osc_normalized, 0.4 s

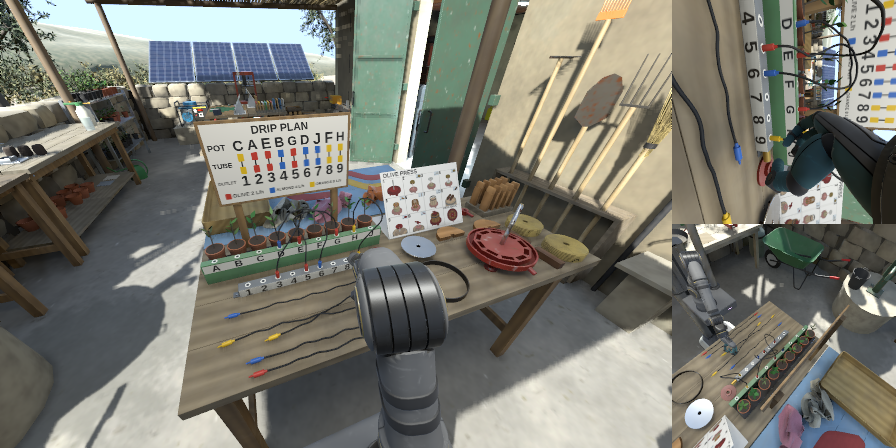R 527 -150 947, 24 -56 -79, 95 29 8, 12, tips 14 22 90, 15 57 91, 5 37 62. Base. Head -20 34. Camera 22 129 1513, 78 -28 -57, -34 -94 0

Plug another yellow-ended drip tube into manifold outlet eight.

[-0.278, -0.096, -0.242, 0.419, 0.119, -0.349, 0.71, 0.000, 0.000, 0.000, 0.000, 0.000, 0.000, 0.000, 0.000, 0.000, 0.000, 0.000, 0.000, 0.000, 0.000]
